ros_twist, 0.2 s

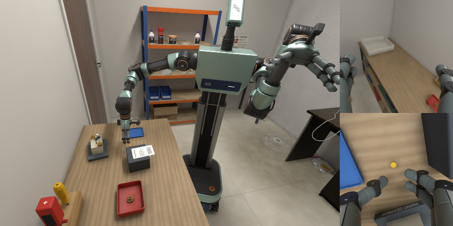R 394 -504 66, 6 1 -100, 96 29 7, 27, tips 0 -22 146, 12 21 146, -12 21 147. L 635 117 606, 92 -24 -31, -21 -97 12, 126, tips 0 75 145, 12 -74 147, -12 -74 147. Base. Camera 1101 -140 724, -84 -14 -52, -19 98 5

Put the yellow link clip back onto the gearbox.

right_twist: {linear: {x: -0.026, y: 0.033, z: -0.092}, angular: {x: 0.00, y: 0.00, z: 0.00}}
right_gripper: {position: 0.027}
right_thumb: {thumb_x: 0.000, thumb_y: 0.000, thumb_z: 0.000}
right_index: {index_x: 0.000, index_y: 0.000, index_z: 0.000}
right_middle: {middle_x: 0.000, middle_y: 0.000, middle_z: 0.000}
left_twist: {linear: {x: 0.000, y: 0.000, z: 0.000}, angular: {x: 0.00, y: 0.00, z: 0.00}}
left_gripper: {position: 0.126}
left_thumb: {thumb_x: 0.000, thumb_y: 0.000, thumb_z: 0.000}
left_index: {index_x: 0.000, index_y: 0.000, index_z: 0.000}
left_middle: {middle_x: 0.000, middle_y: 0.000, middle_z: 0.000}
cmd_vel: {linear: {x: 0.000, y: 0.000}, angular: {z: 0.00}}
